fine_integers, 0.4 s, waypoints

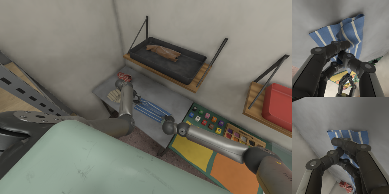R 495 2 67, 60 6 -80, -76 37 -54, 0, tips 0 -1 142, 23 -7 142, 0 10 150, -23 -9 142. L 549 276 66, 11 -51 -85, 85 -40 35, 0, tips 0 3 143, 23 9 142, 0 -12 150, -23 8 143. Base. Head 23 54. Camera 122 28 829, 53 22 -82, 39 -92 0
49548,242,6701,-14494,20943,-4085,0,0,-128,14240,2303,-737,14164,0,970,14950,-2303,-889,14204,54934,27553,6648,22612,13094,-2237,0,0,287,14294,2303,886,14166,0,-1197,14983,-2303,785,14309,0,0,0,3971,9499

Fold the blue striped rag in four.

48540,343,5515,-14955,20649,-4362,19,0,1161,13469,2303,-723,14124,0,-914,14047,-2303,-940,14101,53987,28061,5377,22642,13219,-2338,12,0,-1155,13455,2303,883,14155,0,862,14097,-2303,964,14124,-6,12,0,3946,9482
